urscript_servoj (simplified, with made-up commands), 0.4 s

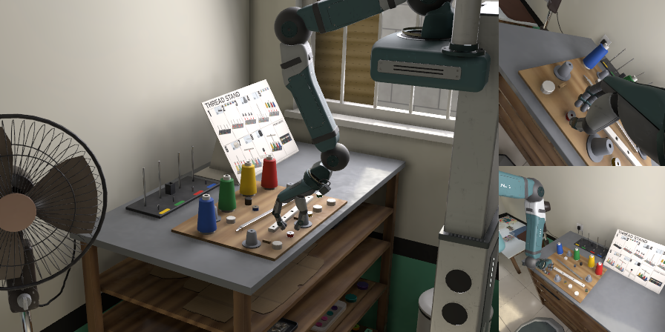R joints -10 100 106 -63 0, 372 73 43, 0 0 -100, 98 18 0, 22, tips 15 28 124, 24 65 125, 6 66 125. Torso joints 980. Base. Camera -328 1674 846, 43 -84 -34, -89 -46 0
servoj([-0.1829, 1.7501, 1.8420, -1.0966, 0.0003])
rq_move(196)
set_thumb([0.015, 0.028, 0.124])
set_index([0.024, 0.065, 0.125])
set_middle([0.006, 0.066, 0.125])
set_torso([0.980])
set_base([0.000, 0.000, 0.0000])

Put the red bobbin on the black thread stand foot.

servoj([-0.1824, 1.7697, 1.8163, -1.0903, 0.0000])
rq_move(188)
set_thumb([0.015, 0.027, 0.124])
set_index([0.024, 0.066, 0.125])
set_base([0.000, 0.000, -0.0001])
